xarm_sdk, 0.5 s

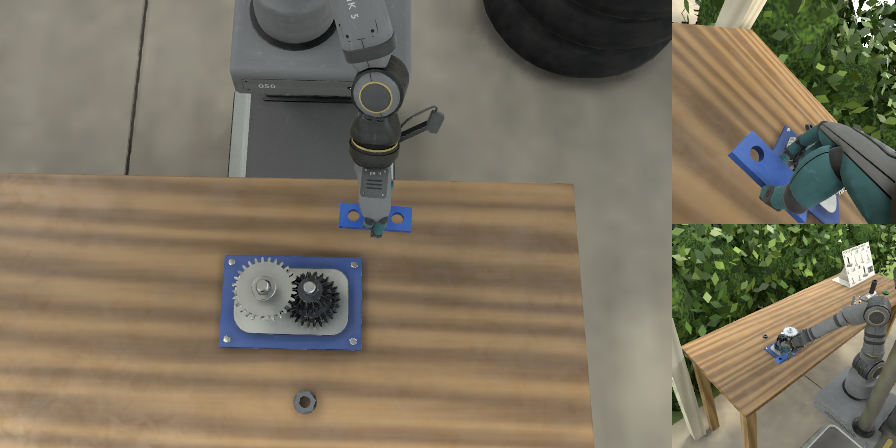R 415 133 89, 0 0 -100, 100 -7 0, 18, tips 13 19 104, 14 61 105, 5 38 53. Base. Camera 708 86 1035, -28 -1 -96, -3 100 0
arm.set_servo_cartesian([414.8, 133.1, 88.6, 179.8, -0.3, 85.8])
arm.set_gripper_position(193)
arm.move_thumb(12.8, 18.6, 104.2)
arm.move_index(13.5, 61.3, 105.4)
arm.move_middle(5.4, 37.6, 52.8)
base.move(0.0, 0.0, 0.0)

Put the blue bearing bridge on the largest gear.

arm.set_servo_cartesian([469.7, 73.3, 159.1, 180.3, 0.3, 88.3])
arm.set_gripper_position(30)
arm.move_thumb(14.3, 36.0, 99.6)
arm.move_index(14.9, 42.8, 100.1)
arm.move_middle(5.4, 37.1, 53.5)
base.move(0.3, 0.2, 0.0)
